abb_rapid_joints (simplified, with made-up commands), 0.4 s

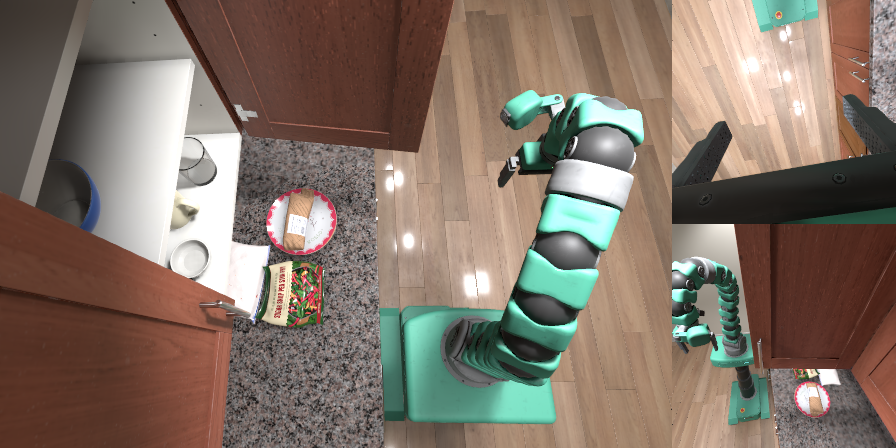R joints 25 -2 -7 19 15 36 -21, 365 -63 1405, 0 0 -100, 0 100 0, 110. Torso joints 429. Camera 0 289 2186, 33 8 -94, 0 -100 -8
MoveAbsJ [24.9,-1.5,-7.2,18.8,15.2,36.3,-21.1], v10, fine, tool0;
g_MoveTo 110.0;
Set_torso [428.9];

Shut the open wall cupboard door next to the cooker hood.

MoveAbsJ [24.5,-1.4,-6.3,18.7,15.7,36.3,-21.3], v20, fine, tool0;
g_MoveTo 67.5;
